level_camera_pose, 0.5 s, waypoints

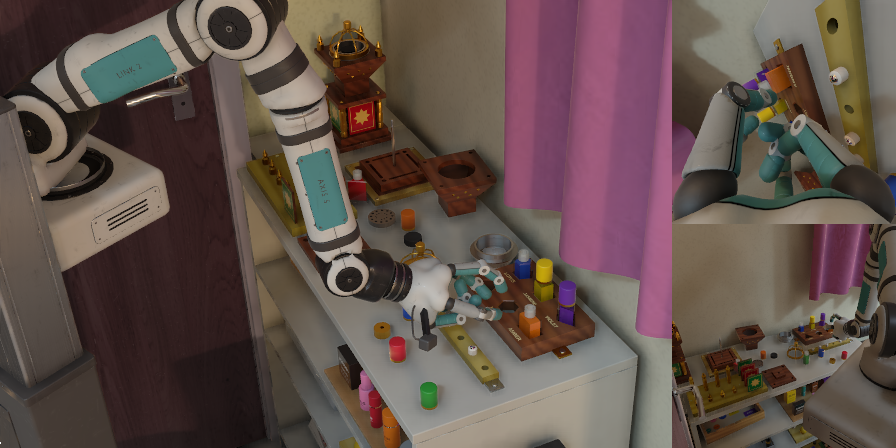R 150 1041 1304, 85 50 17, -34 26 90, 31, tips 0 -26 147, -22 7 87, -9 -14 111, -16 21 147, -39 -13 146. Base. Camera 1115, -4 55 83, 100 8 0
R538760576585550517466526590031t500500500i500500500m500500500r500500500l500500500 B500500500

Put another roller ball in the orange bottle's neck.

R530763566579553531450526583032i501499506m498498493
